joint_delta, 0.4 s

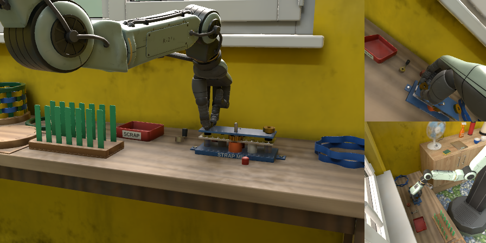R joints 36 19 80 14 -64 -22, 618 -313 78, 0 0 -100, 96 -27 0, 16, tips 14 37 147, 31 69 149, 8 74 150, -13 50 69. Torso joints 698. Camera -351 -339 304, 97 9 -23, 9 -100 0

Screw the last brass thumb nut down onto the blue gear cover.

R439483527284504857485t512522494i498491497m499487494r500501499
